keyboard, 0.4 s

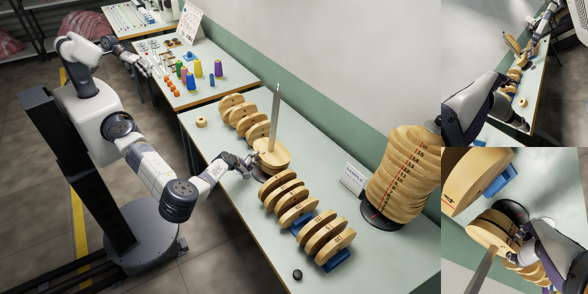R 113 860 832, 71 0 71, -1 100 1, 17, tips 15 26 124, 15 71 125, 6 45 63, -10 43 56, -22 41 51. L -458 664 1252, 30 94 -17, -82 34 46, 96, tips 15 12 123, 21 -106 124, 4 -106 125, -13 -107 122, -28 -104 102. Base. Camera 998, -4 69 72, 100 6 0

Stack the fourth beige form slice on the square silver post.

R> a16 r1 s10 i1 e4 j6 x2 index 0 -2 0 middle 0 -1 7 ring 0 -1 4 little -1 0 2
